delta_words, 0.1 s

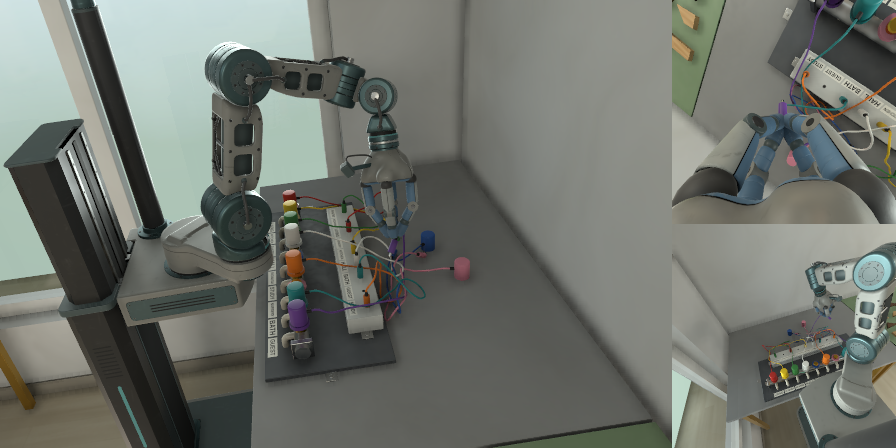R 59 578 925, 4 94 -33, 13 33 94, 1, tips 0 -9 160, 10 0 161, 0 11 160, -12 0 160. Base. Camera 782, -5 52 85, 100 10 0

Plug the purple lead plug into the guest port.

R left 23 away 3 tipaway 8 cw 9 tipright 9 close 1t500511495i485500492m500487493r514500493
